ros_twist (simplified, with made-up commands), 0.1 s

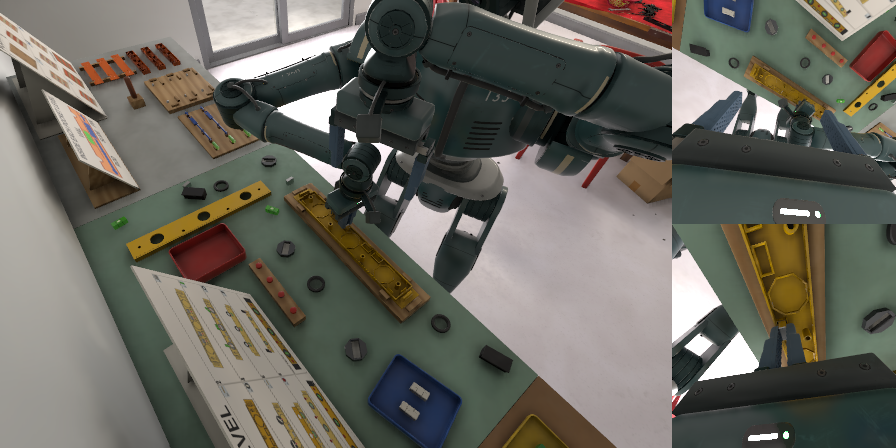R 279 -138 45, -5 -13 -99, 94 -35 0, 9. L 415 -35 358, 0 0 -100, 0 -100 0, 110. Base. Camera 776 105 707, -56 -30 -77, -52 85 5

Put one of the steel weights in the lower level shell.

right_twist: {linear: {x: 0.001, y: 0.000, z: -0.010}, angular: {x: 0.00, y: 0.00, z: 0.00}}
right_gripper: {position: 0.005}
left_twist: {linear: {x: 0.000, y: 0.000, z: 0.000}, angular: {x: 0.00, y: 0.00, z: 0.00}}
left_gripper: {position: 0.110}
cmd_vel: {linear: {x: 0.000, y: 0.000}, angular: {z: 0.00}}
